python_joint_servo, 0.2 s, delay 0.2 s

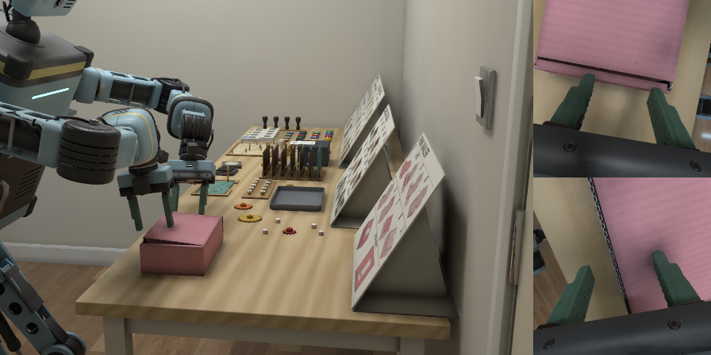R joints 105 17 -94 117 69 -89 9, 388 -15 82, 15 1 -99, 99 2 15, 61. L joints 99 51 -90 118 86 -56 -26, 428 120 72, 1 -48 -88, -100 -1 -1, 56. Torso joints 415. Base. Camera 833 -1356 533, -14 96 -24, 99 14 0
right.servo_j([1.840, 0.304, -1.649, 2.041, 1.205, -1.554, 0.160])
right.gripper.move(0.061)
left.servo_j([1.726, 0.888, -1.576, 2.054, 1.502, -0.985, -0.454])
left.gripper.move(0.056)
torso.move(0.415)
base.move(0.000, 0.000, 0.000)

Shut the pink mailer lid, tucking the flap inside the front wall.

right.servo_j([1.824, 0.301, -1.664, 2.027, 1.190, -1.546, 0.153])
left.servo_j([1.721, 0.880, -1.585, 2.048, 1.492, -0.988, -0.451])
